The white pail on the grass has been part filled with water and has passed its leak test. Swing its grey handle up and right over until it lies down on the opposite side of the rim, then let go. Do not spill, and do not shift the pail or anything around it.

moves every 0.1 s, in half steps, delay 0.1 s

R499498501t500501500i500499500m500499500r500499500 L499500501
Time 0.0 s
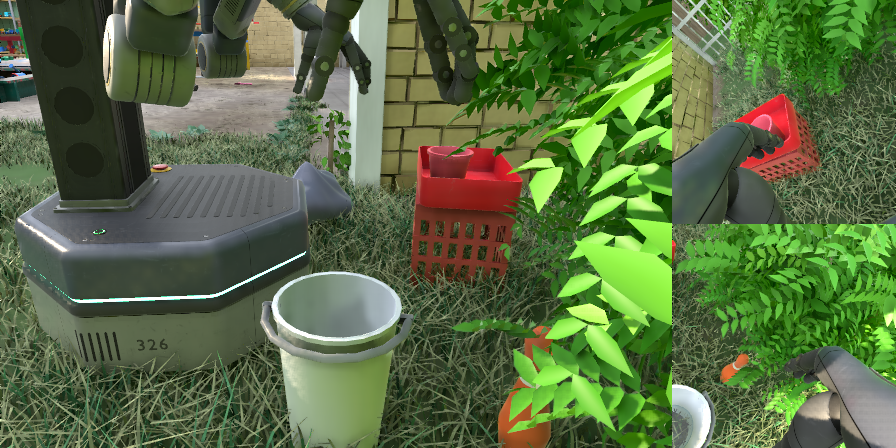C522 R512507357500600500600500510096t515488623i521606624m504606625r487607622l472604602e448504394 L500517467500600500400500491096t515512623i521394624m504394625r487393622l472396602e439507522

R494510500499498496500t500509501i500491501m500491500r500491500l500493504
R487526502496492487500t500512501i500487501m500488500r500488500l500491505
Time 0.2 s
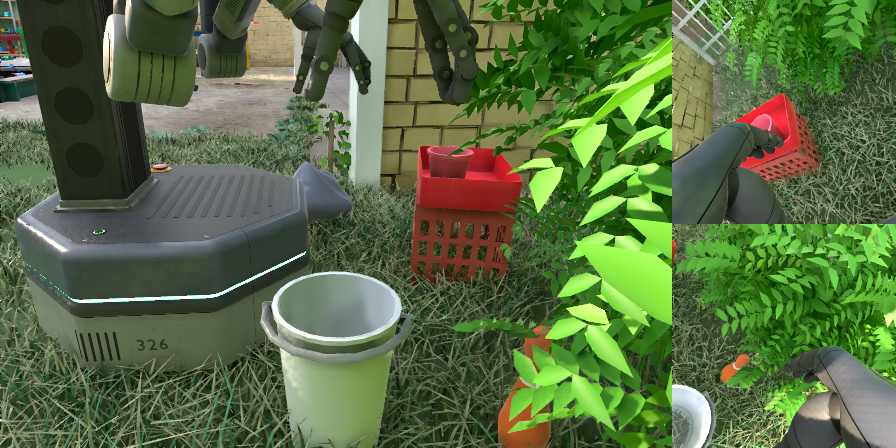C522 R512507357500600500599500510096t515489623i521604625m504605625r487606622l472604602e448504394 L500517467500600500400500490096t515512623i521394624m504394625r487393622l472396602e439507522

R477546503496488479500t500515501i500486501m500488500r500488500l501491504e506514579
R472560503494484475500t500513500i500488500m500488500r500488500l501490504e511512592
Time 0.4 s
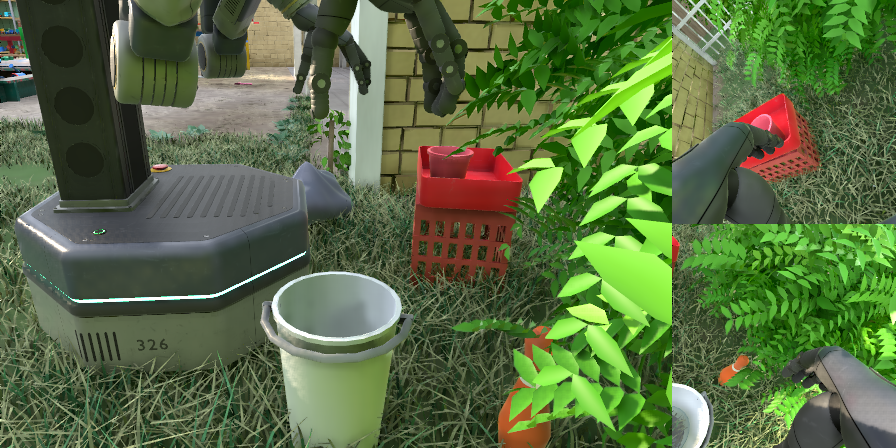C522 R511511357506600499599494514082t515498624i521594625m504596625r488596622l472597606e448505399 L499517467500600500400500490096t515512623i521394624m504394625r487393622l472396602e439507522

R468570504494480472500t500511500i500490500m500488500r500488500l500492502e506504582
R467572502493480470500t500507500i500497500m500497500r500493500l500493501e505500564
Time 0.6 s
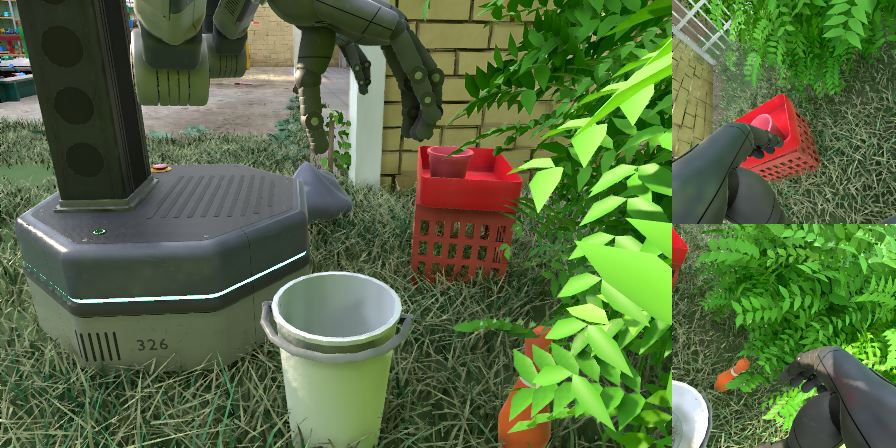C522 R508518358517599498597484520066t515507624i521586626m504589625r488589622l473591608e449507409 L500517467500600500400500490096t515512623i521394624m504394625r487393622l472396602e439507522

R467572502493482470500t501523497i500489499m500494499r500496500l500496500
R469572503491480472500t500505500i500497500m500498500r500499500
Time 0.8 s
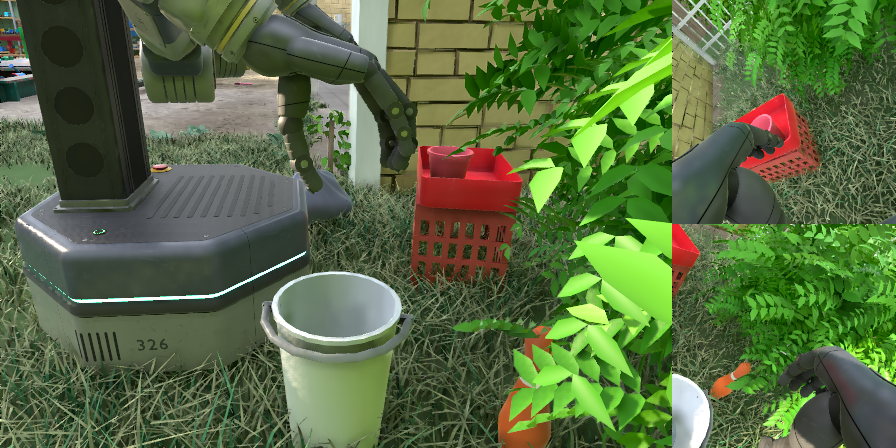C522 R505526358528596497592474528058t515512624i521584626m504586625r488584622l473586609e449507417 L500517467500600500400500491096t515512623i521394624m504394625r487393622l472396602e439507522

R467570502491480472500t501516497i500490499m500492499
R469572500494480472500t499489501i500505500m500500501
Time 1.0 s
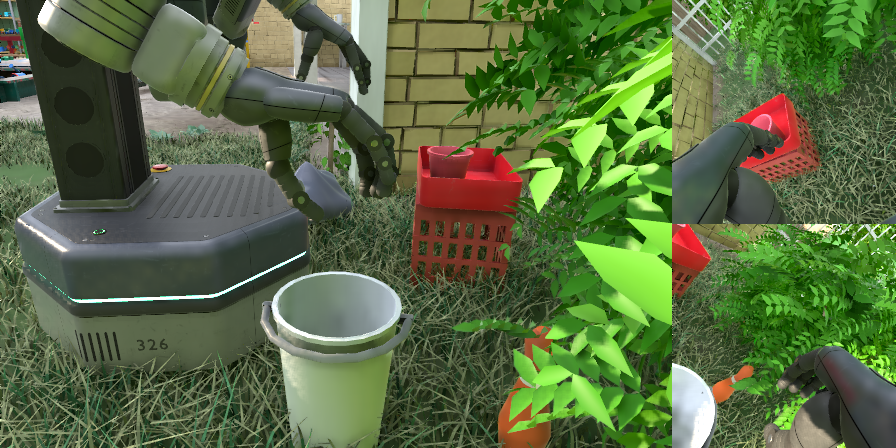C522 R502534358539592497587465535044t515521624i521578625m504583625r488583622l472586609e450507420 L499517467500600500400500491096t515512623i521394624m504394625r487393622l472396602e439507522

R469572500494480472500i500505500m500501500
R469572500491482472500
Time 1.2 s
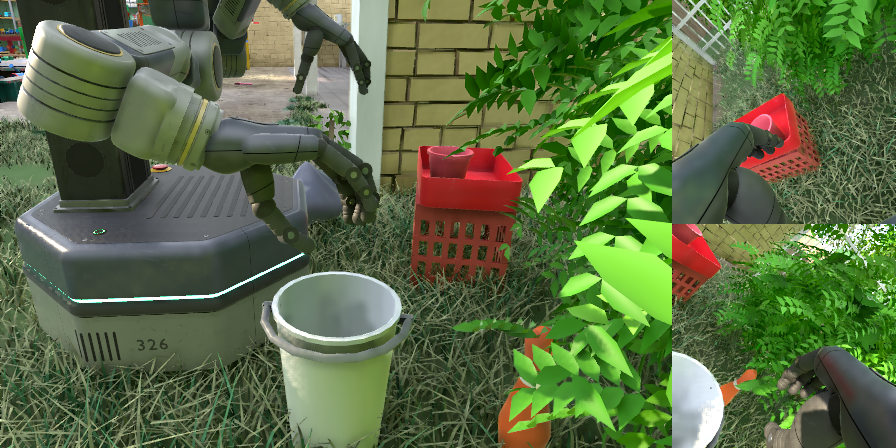C522 R499542358549587498580456542045t515520624i521579625m504581625r488583622l472586609e450507420 L499517467500600500400500491096t515512623i521394624m504394625r487393622l472396602e439507522

R469572500491482472500t500495500m500501500e508502458
R469572500493480470500e512500439
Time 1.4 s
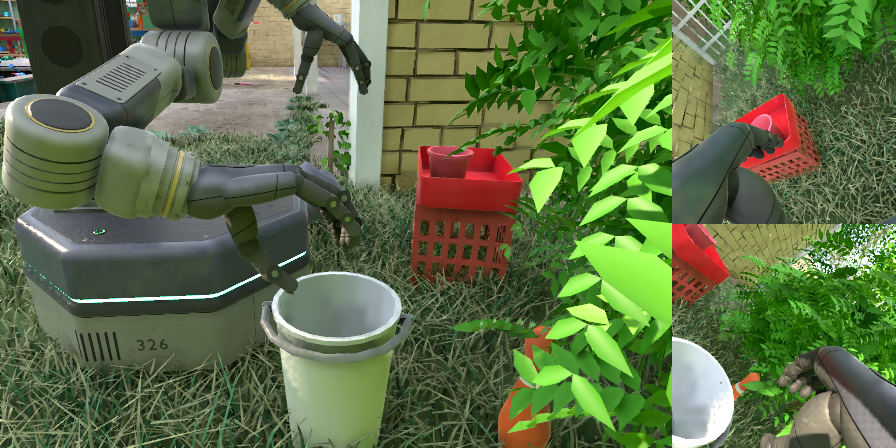C522 R496550358558581499571449548055t514512624i521582625m504582625r488583622l472586609e451507417 L499517467500600500400500491096t515512623i521394624m504394625r487393622l472396602e439507522

R476562502494482475500e509496436 L500498500
R480548500496488482500
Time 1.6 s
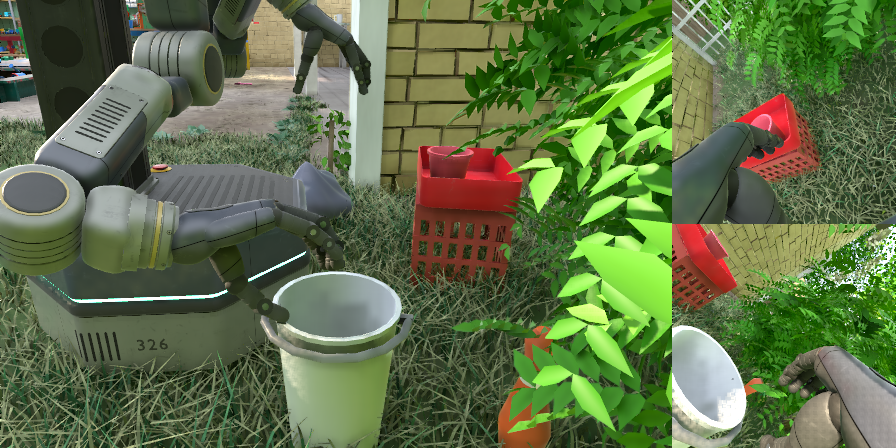C522 R493558358568574502561443554056t515511624i521582625m504583625r488583622l472586609e452507410 L499517467500600500400500491096t515512623i521394624m504394625r487393622l472396602e439507522

R487528502496492490500
R496510501
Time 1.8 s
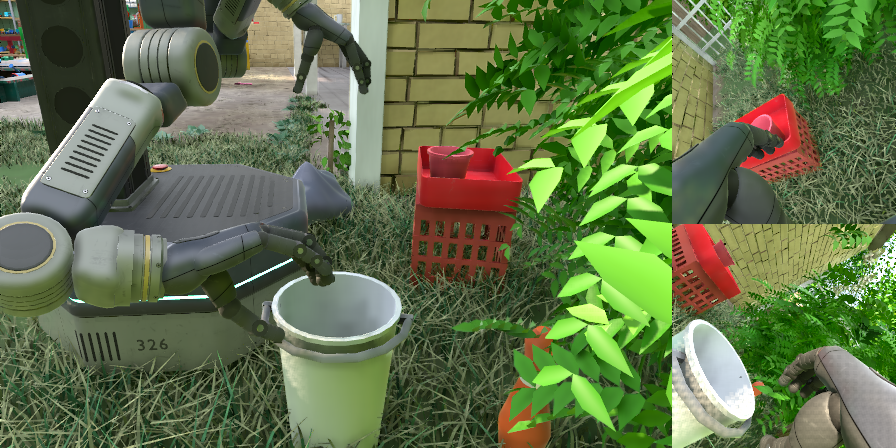C522 R492562358572569503555440557056t515511624i521582625m504583625r488583622l472586609e452506403 L500517467500600500400500491096t515512623i521394624m504394625r487393622l472396602e439507522

hold
hold
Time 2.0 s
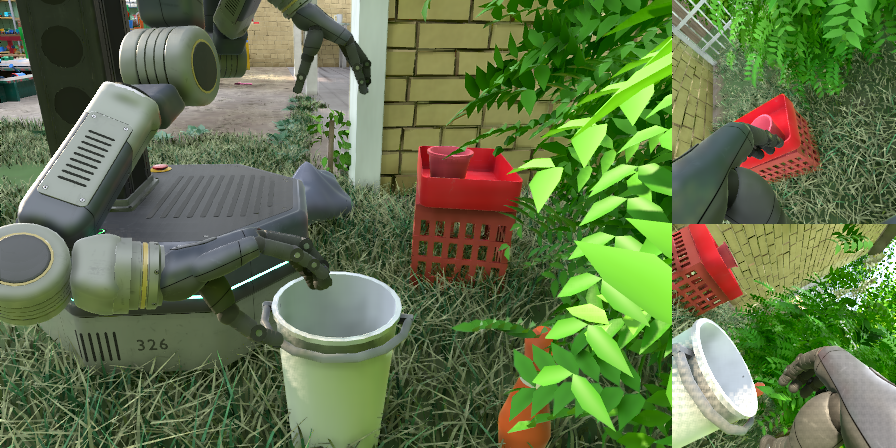C522 R491563358572569503555440558056t515511624i521582625m504583625r488583622l472586609e452506402 L500517467500600500400500490096t515512623i521394624m504394625r487393622l472396602e439507522

R499502501
R500520503
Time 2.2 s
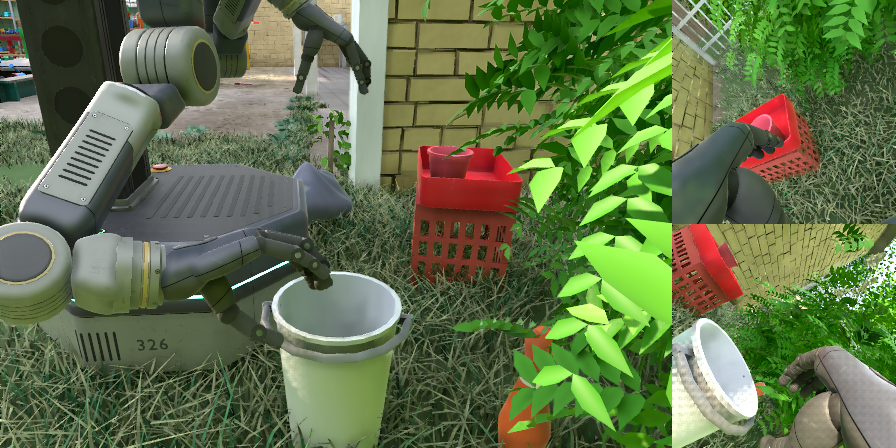C522 R491563358572569503555440558056t515511624i521582625m504583625r488583622l472586609e452506402 L500517467500600500400500490096t515512623i521394624m504394625r487393622l472396602e439507522

R501538504
R506548508
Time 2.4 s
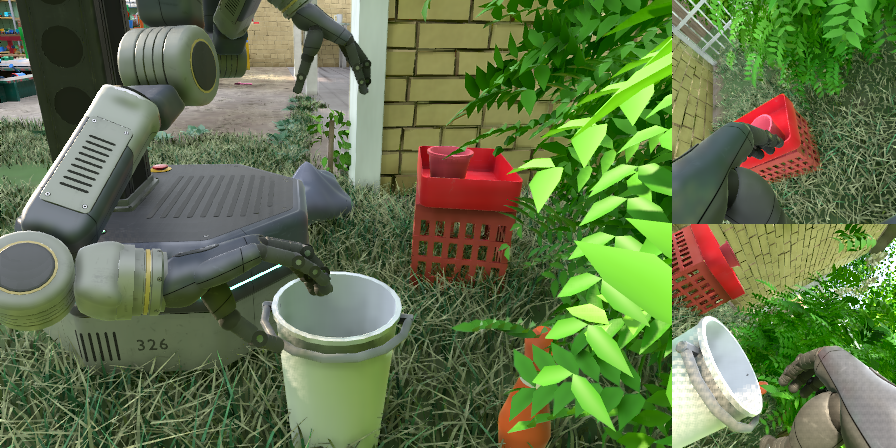C522 R491566359572569503555440558056t515511624i521582625m504583625r488583622l472586609e452506401 L500517467500600500400500491096t515512623i521394624m504394625r487393622l472396602e439507522

R507550513
R509542517500498500500
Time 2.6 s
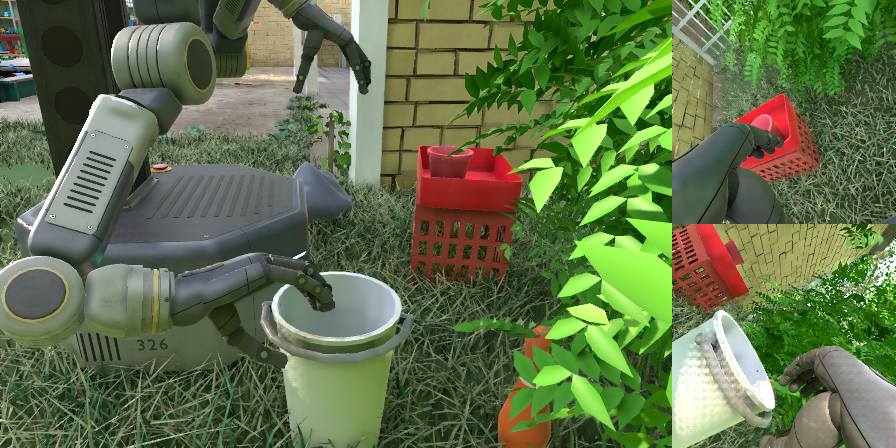C522 R492571360572569503555440558056t515511624i521582625m504583625r488583622l472586609e452505398 L500517467500600500400500491096t515512623i521394624m504394625r487393622l472396602e439507522

R510528521
R511512523
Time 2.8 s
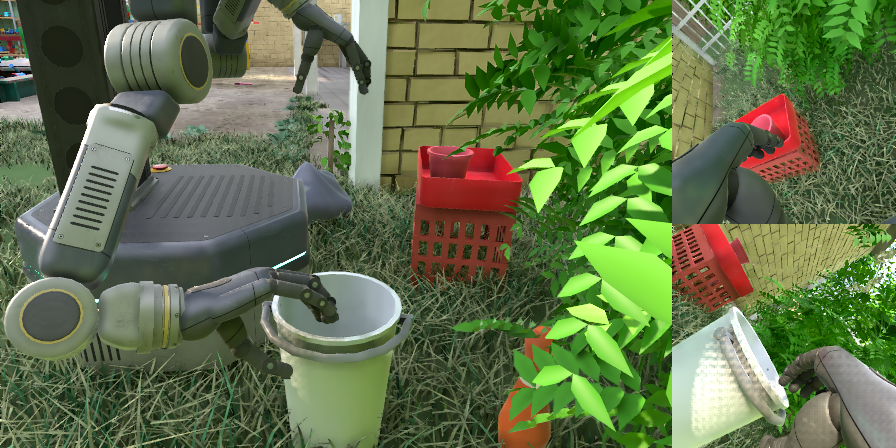C522 R493576362572569504554440559056t515511624i521582625m504583625r488583622l472586609e451505395 L500517467500600500400500491096t515512623i521394624m504394625r487393622l472396602e439507522

R511500520
R507488513499500501500
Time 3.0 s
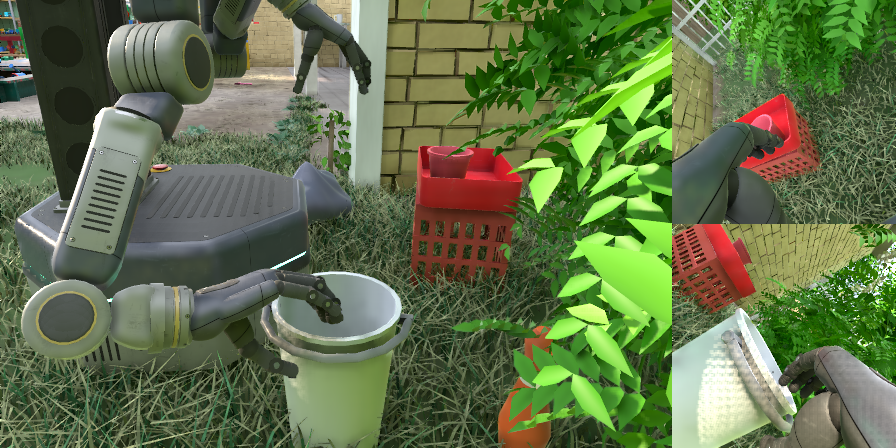C522 R495577364572569504554440559056t515511624i521582625m504583625r488583622l472586609e452505396 L500517467500600500400500491096t515512623i521394624m504394625r487393622l472396602e439507522

R503478506497498503500
R500474503492494506500
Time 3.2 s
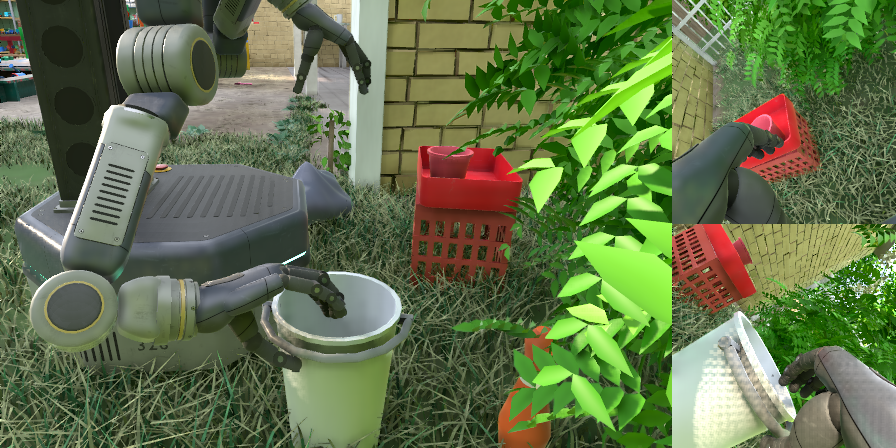C522 R495575365571570504555441559056t515511624i521582625m504583625r488583622l472586609e452506399 L500517467500600500400500490096t515512623i521394624m504394625r487393622l472396602e439507522

R500470506489492509500
R501464510483490511500
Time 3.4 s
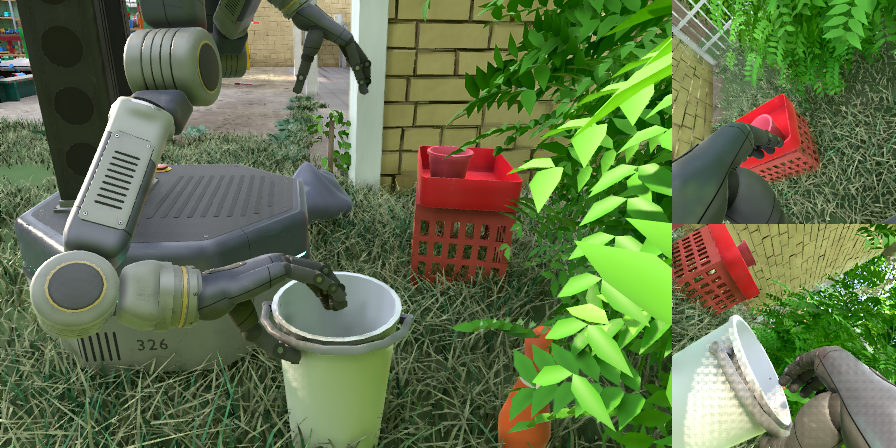C522 R495573365569572503555445563057t515511624i521582625m504583625r488583622l472586609e453506403 L500517467500600500400500491096t515512623i521394624m504394625r487393622l472396602e439507522

R503458517480486514500
R504454527478484517500
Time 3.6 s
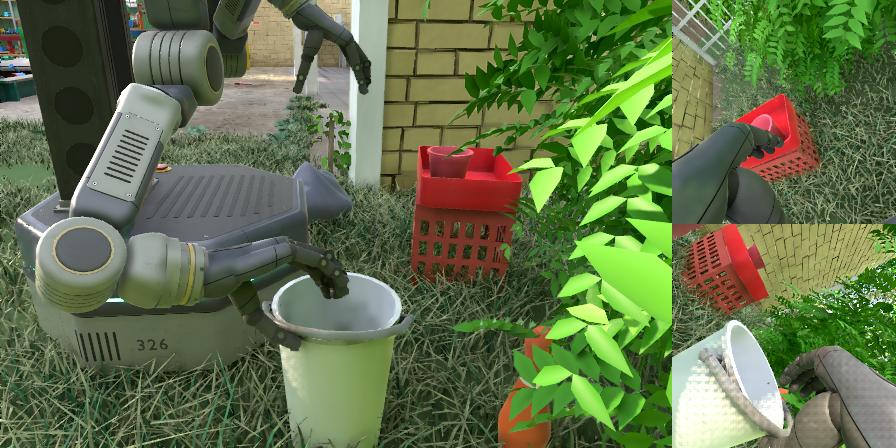C522 R495569367565576501555452569057t515511624i521582625m504583625r488583622l472586609e452507409 L500517467500600500400500490096t515512623i521394624m504394625r487393622l472396602e439507522

R506454534476484519500
R507458541475482517500
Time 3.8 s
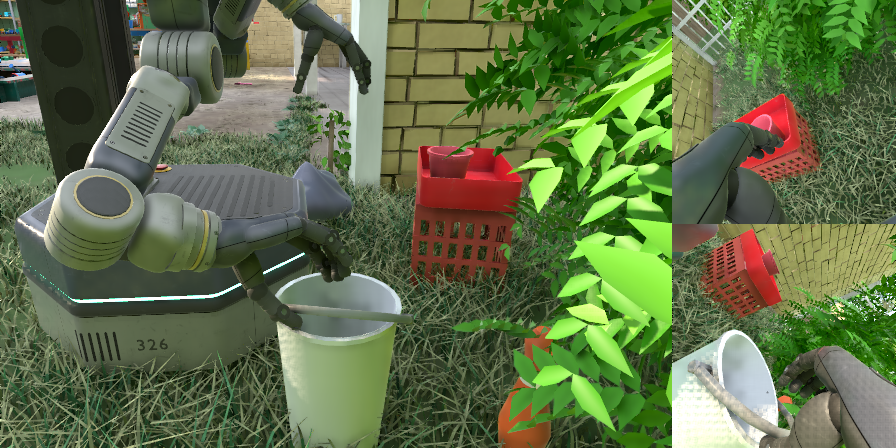C522 R496564370560580498553462576057t515511624i521582625m504583625r488583622l472586609e451507416 L500517467500600500400500490096t515512623i521394624m504394625r487393622l472396602e439507522

R506464545475482517500
R506472551475482520500
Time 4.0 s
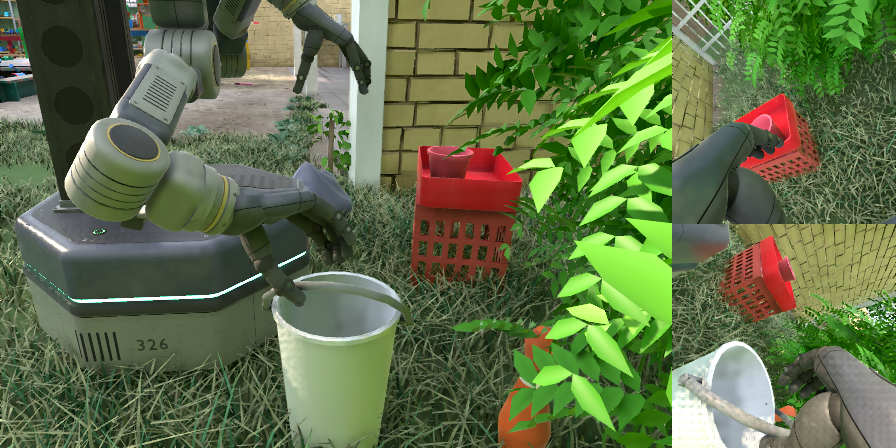C522 R496560374554584494550474583057t515511624i521582625m504583625r488583622l472586609e449506423 L500517467500600500400500490096t515512623i521394624m504394625r487393622l472396602e439507522

R506478557475482520500
R506486559475482517500
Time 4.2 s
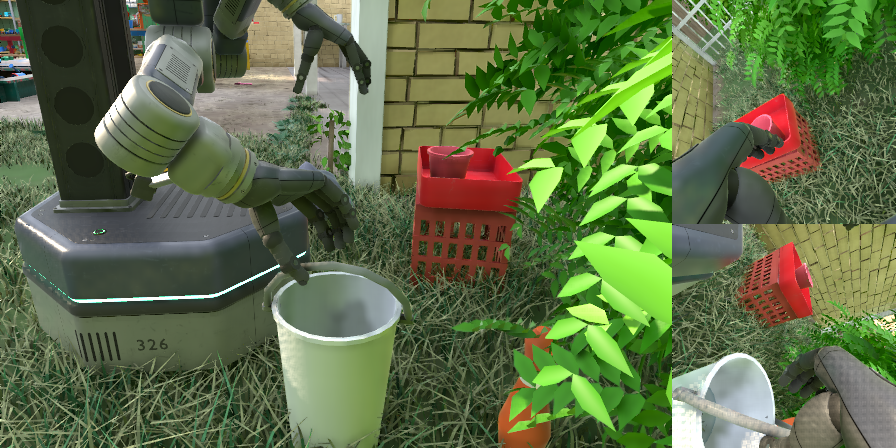C522 R497557380548587489546486588057t515511624i521582625m504583625r488583622l472586609e446505430 L500517467500600500400500490096t515512623i521394624m504394625r487393622l472396602e439507522

R506496559475482517500
R505506561476482519500e465476550
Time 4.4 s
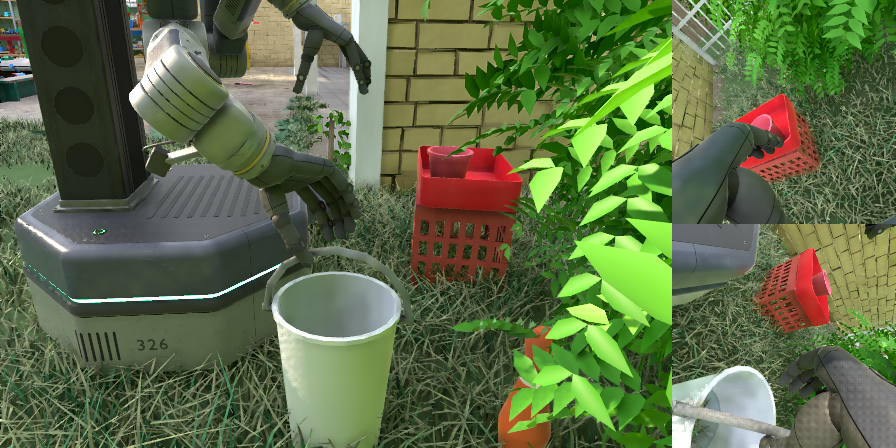C522 R497556387542589484540498591057t515511624i521582625m504583625r488583622l472586609e443503437 L500517467500600500400500490096t515512623i521394624m504394625r487393622l472396602e439507522

R506512562476484519500e465474544
R506520559473484519500e462476536
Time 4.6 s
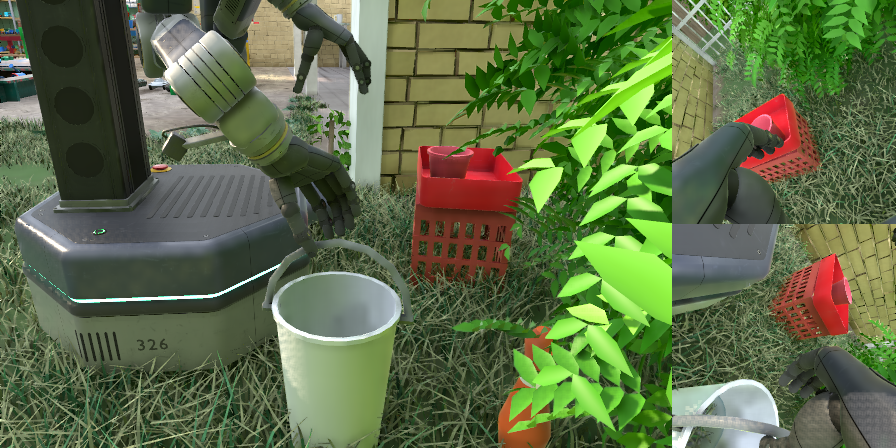C522 R498557393537590478534509594057t515511624i521582625m504583625r488583622l472586609e439500442 L500517467500600500400500491096t515512623i521394624m504394625r487393622l472396602e439507522

R503530557475482520500e462478524
R502538552476482519500e466482514
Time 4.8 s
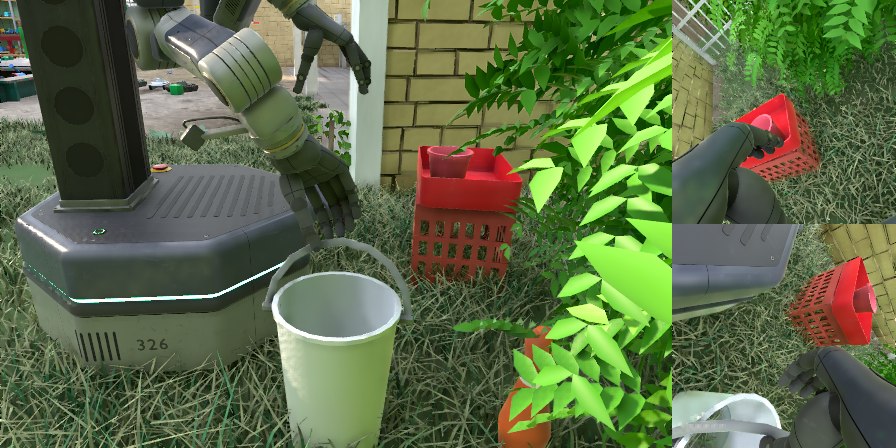C522 R498560399532590471527521594057t515511624i521582625m504583625r488583622l472586609e434498446 L500517467500600500400500490096t515512623i521394624m504394625r487393622l472396602e439507522

R500544548476482519500
R499546538478484517500
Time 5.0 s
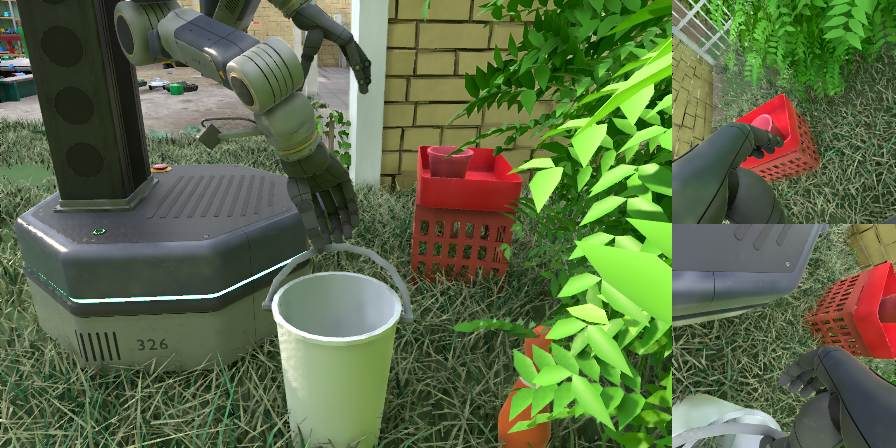C522 R498565405527589465518531593057t515511624i521582625m504583625r488583622l472586609e431496448 L500517467500600500400500491096t515512623i521394624m504394625r487393622l472396602e439507522

R497546528479486516500e494498503
R499540521482488513500e503500506
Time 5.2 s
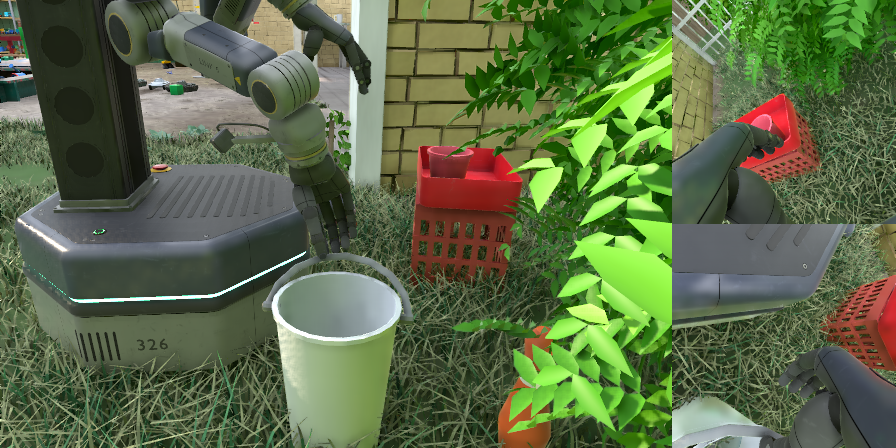C522 R498570408524588458510540591057t515511624i521582625m504583625r488583622l472586609e428495447 L500517467500600500400500490096t515512623i521394624m504394625r487393622l472396602e439507522

R497534514486490511500
R497528509490492507500
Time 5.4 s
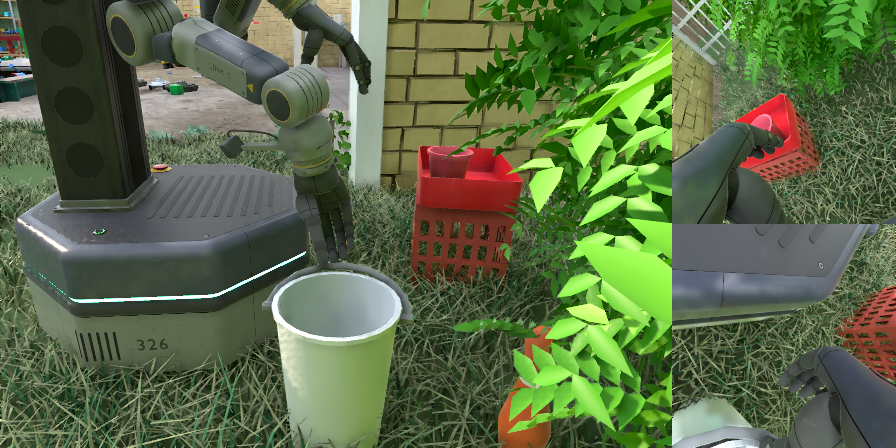C522 R498574410521586454504547588057t515511624i521582625m504583625r488583622l472586609e428495448 L500517467500600500400500490096t515512623i521394624m504394625r487393622l472396602e439507522

R499522504493494504500
R497514503496496504500
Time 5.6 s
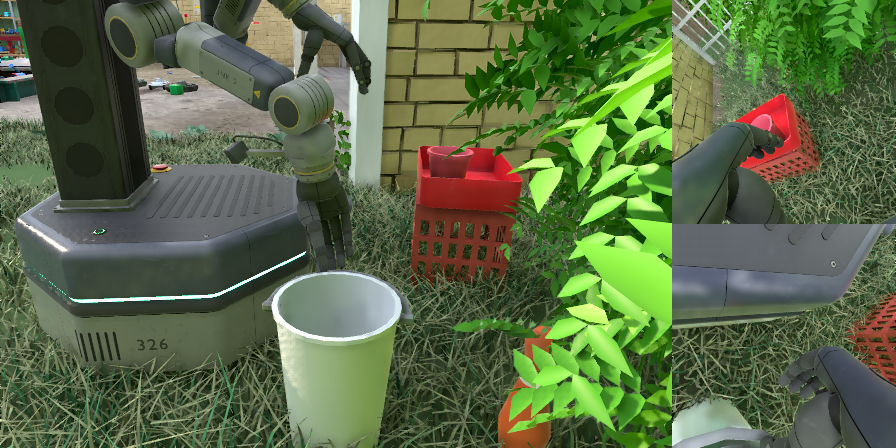C522 R498577411520585451501550587057t515511624i521582625m504583625r488583622l472586609e428496447 L500517467500600500400500491096t515512623i521394624m504394625r487393622l472396602e439507522

R499508501497498503500
hold
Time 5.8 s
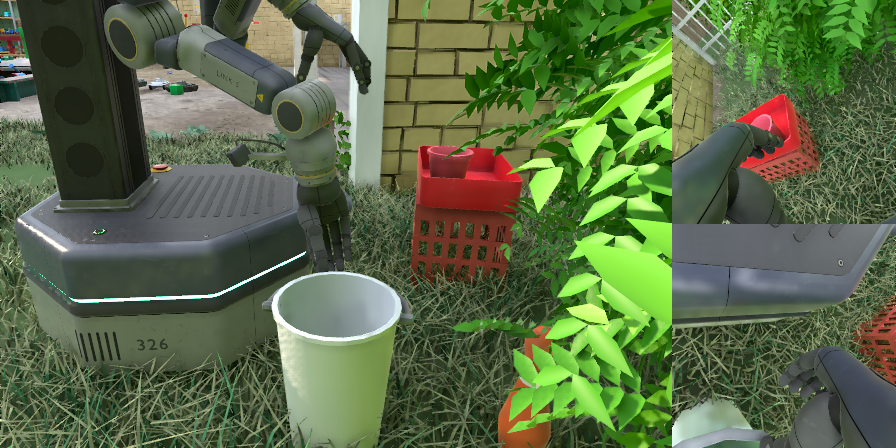C522 R497578411520584450499551586057t515511624i521582625m504583625r488583622l472586609e428496446 L500517467500600500400500491096t515512623i521394624m504394625r487393622l472396602e439507522

R500500500
R500500500500500500500
hold
R500498500
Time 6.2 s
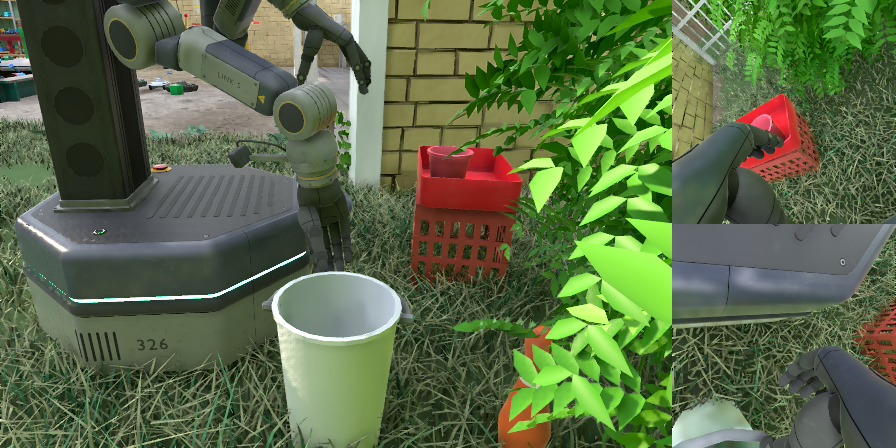C522 R498579411519584450498552586057t515511624i521582625m504583625r488583622l472586609e428496446 L500517467500600500400500491096t515512623i521394624m504394625r487393622l472396602e439507522

R499486504
R496470510t500496500i500504500m500504500r500504500l500503500e494488517
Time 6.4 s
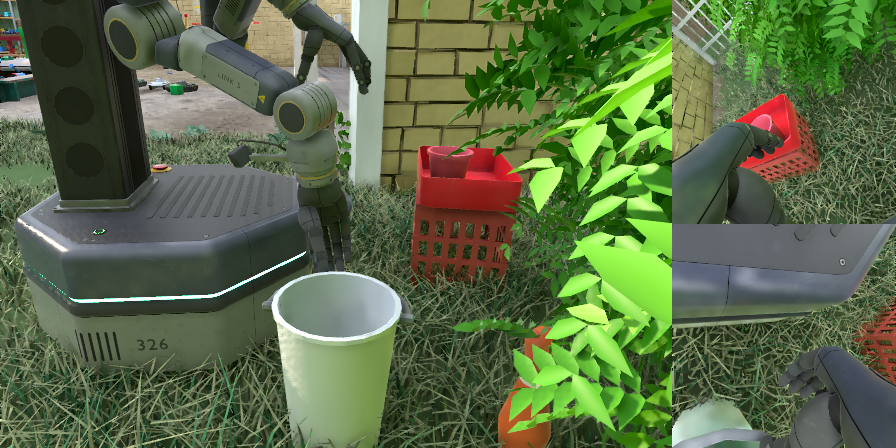C522 R498578411519584450498552586057t515511624i521582625m504583625r488583622l472586609e428496446 L500517467500600500400500491096t515512623i521394624m504394625r487393622l472396602e439507522

R496448516t500493500i500507500m500507500r500507500l500506499e499478538
R496430518t500497500i500503500m500503500r500503500l500503500e498474542
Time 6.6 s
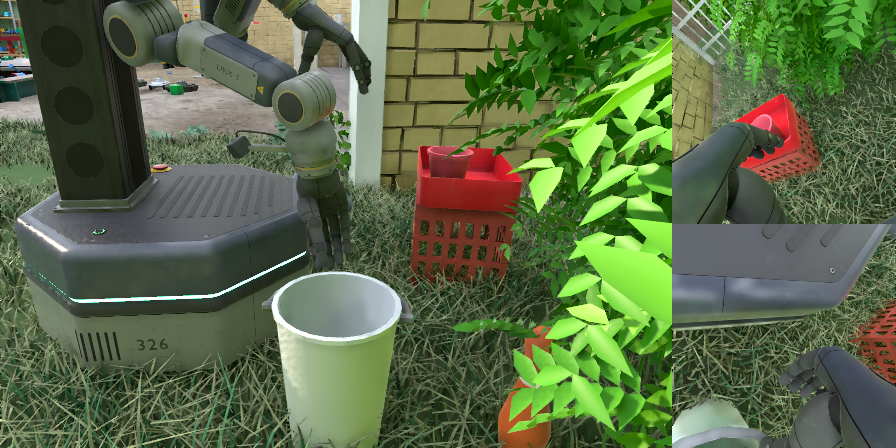C522 R497574412519584450498552586061t515509624i521585625m504585625r488586622l472588609e428495448 L500517467500600500400500491096t515512623i521394624m504394625r487393622l472396602e439507522

R496416518t500491500i500509500m500509500r500509500l500507498e496472541
R496410518t500496500i500504500m500503500r500503500l501501500e495472537
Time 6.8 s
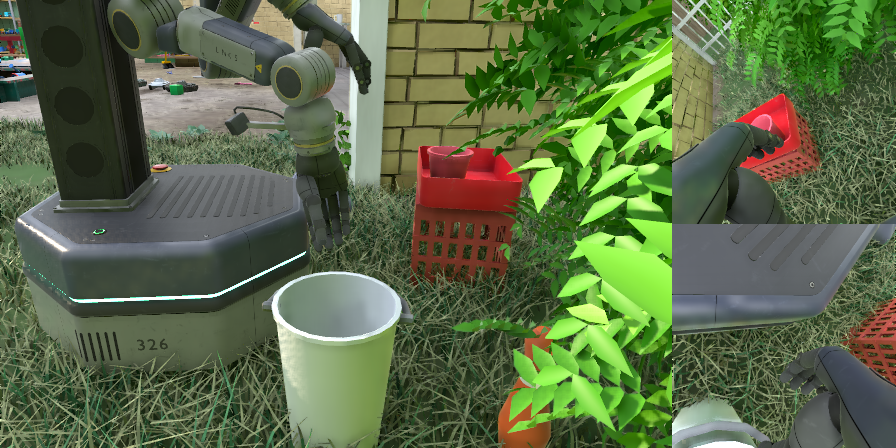C522 R497566414520584450498551586067t515506624i521588625m504588625r488589622l472591609e427492453 L500517467500600500400500490096t515512623i521394624m504394625r487393622l472396602e439507522

R496422513t500489500i500510500m500510500r500510500l500508497e499476533
R497440509t500486499i500511500m500514500r500514500l500509496e502484521
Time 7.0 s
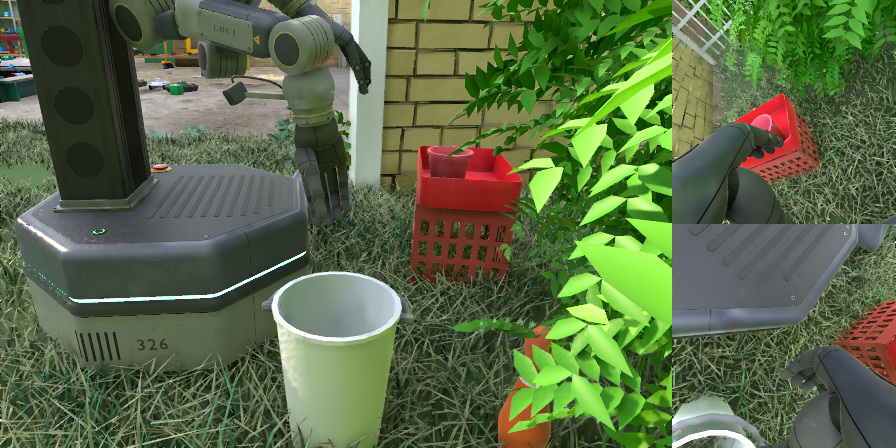C522 R496556416520584450498551586076t515501624i521593625m504592625r487593622l473593608e427489457 L500517467500600500400500490096t515512623i521394624m504394625r487393622l472396602e439507522

R499466504l499510495
Ri500506499
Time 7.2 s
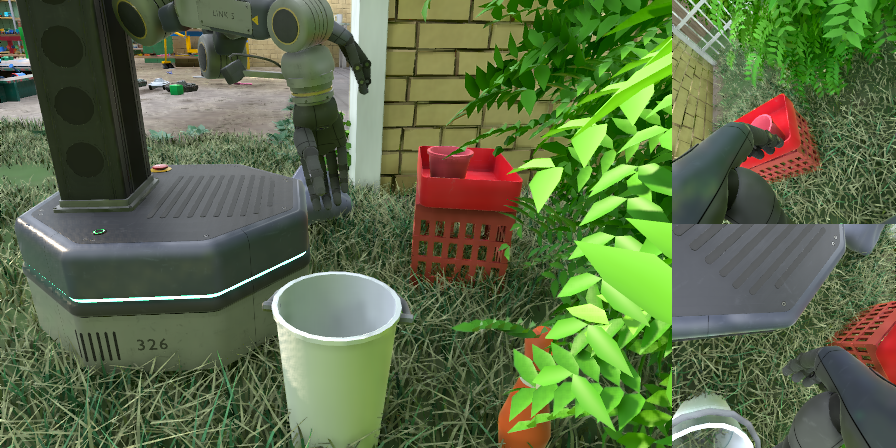C522 R496550417520584450498551586096t515491624i521602625m504603626r487604622l472600605e427487459 L500517467500600500400500490096t515512623i521394624m504394625r487393622l472396602e439507522

Ri500503499
hold
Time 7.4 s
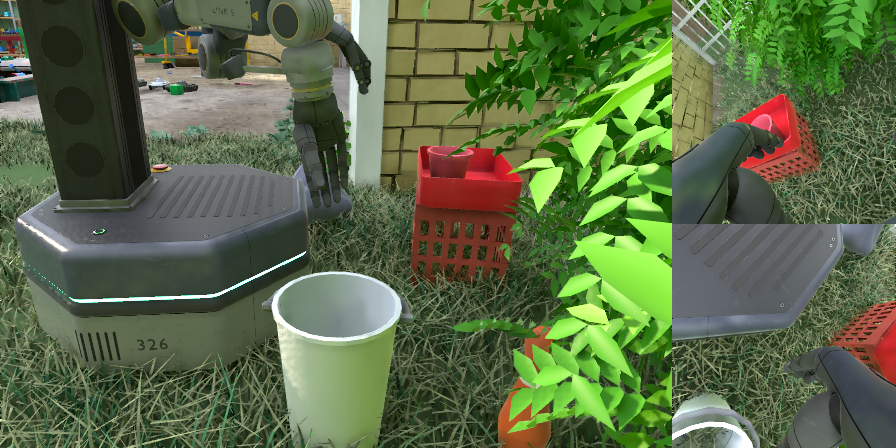C522 R496550417519584450498551586096t515488623i521605625m504606626r487607622l472604603e427487460 L500517467500600500400500491096t515512623i521394624m504394625r487393622l472396602e439507522

R500500500
hold
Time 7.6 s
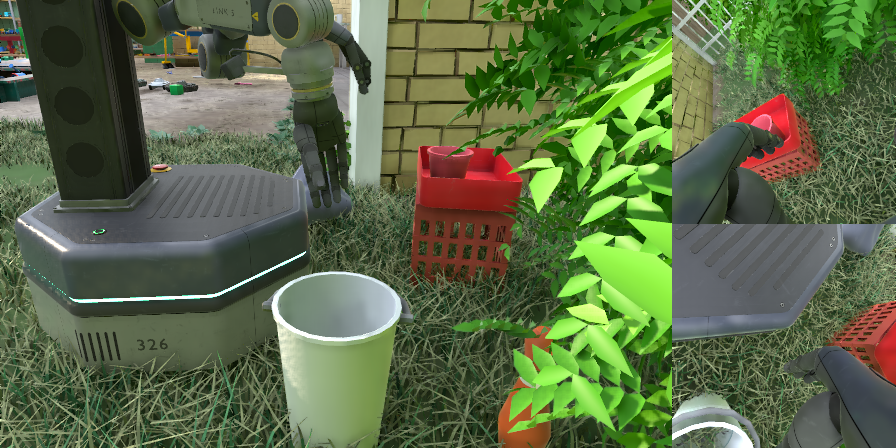C522 R496550417519584450498552586096t515488623i521604625m504606625r487607622l472604602e427487459 L500517467500600500400500491096t515512623i521394624m504394625r487393622l472396602e439507522

hold
hold
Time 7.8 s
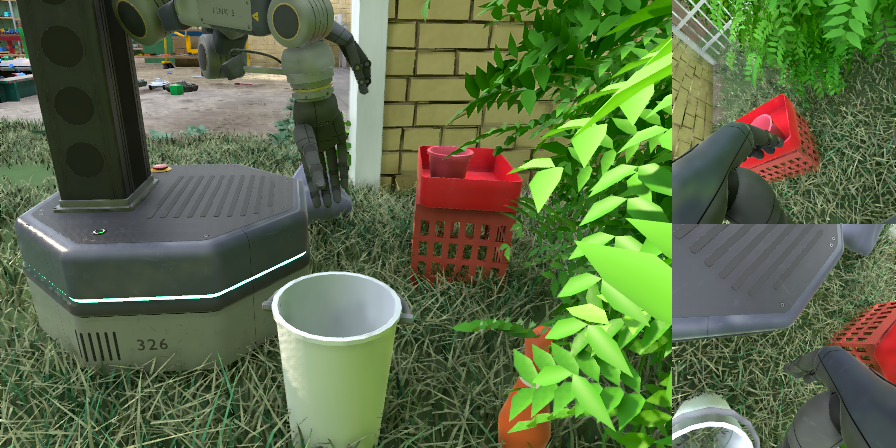C522 R496550417519584450498552586096t515488623i521603625m504606625r487607622l472604602e427487459 L500517467500600500400500490096t515512623i521394624m504394625r487393622l472396602e439507522

hold
hold
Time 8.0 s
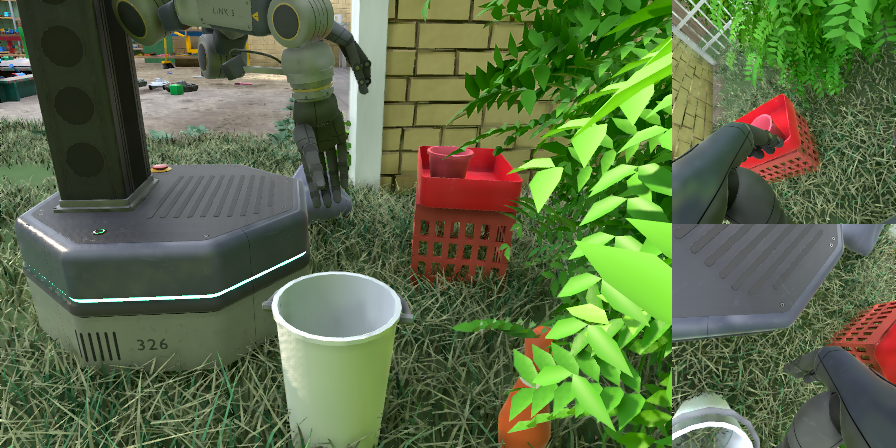C522 R496550417519584450498552586096t515488623i521603625m504606625r487607622l472604602e427487459 L500517467500600500400500491096t515512623i521394624m504394625r487393622l472396602e439507522

hold
hold
